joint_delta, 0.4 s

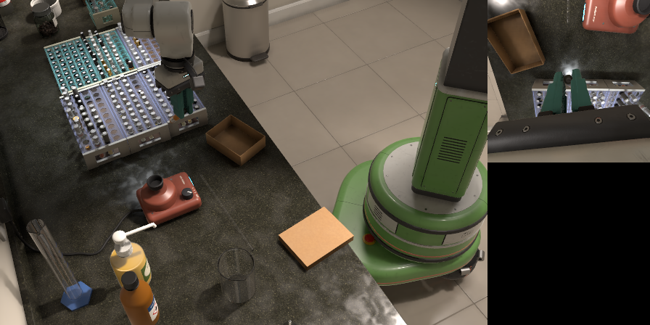R joints -20 81 -91 90 -102 87 -40, 530 474 162, 4 6 -100, 49 87 7, 13. Torso joints 559. Camera 61 1265 984, 26 -62 -74, -94 -33 -5

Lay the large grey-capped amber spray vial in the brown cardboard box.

R467480448623476530621497
